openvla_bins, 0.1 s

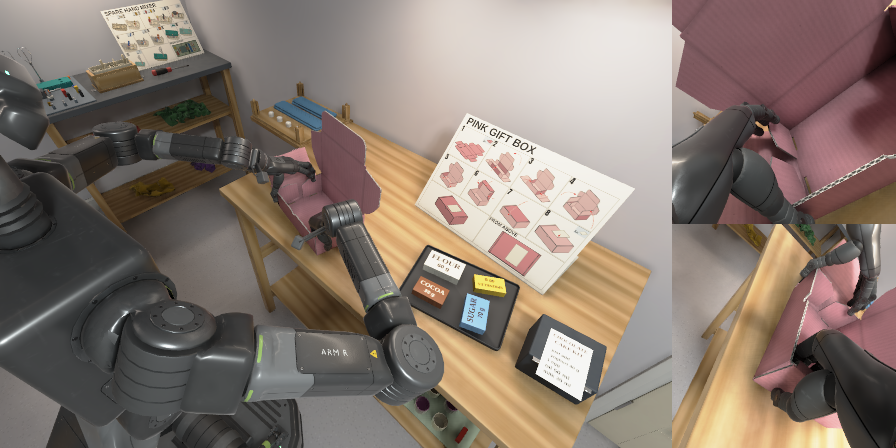R -30 56 891, 12 64 76, -51 -61 60, 10, tips 15 37 124, 20 61 125, 4 64 125, -13 62 121, -27 64 109. L -128 -106 1008, 16 61 78, -83 51 -23, 96, tips 15 17 119, 21 -114 119, 3 -121 116, -12 -112 119, -27 -109 99. Base. Camera 1530, 0 -70 -72

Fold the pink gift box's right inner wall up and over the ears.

128 128 128 128 128 128 19 128 128 128 128 128 128 128 128 128 128 128 128 128 128 128 128 129 128 128 128 128 255 128 128 128 128 128 128 128 128 128 128 129 129 128 128 128 128 128 128
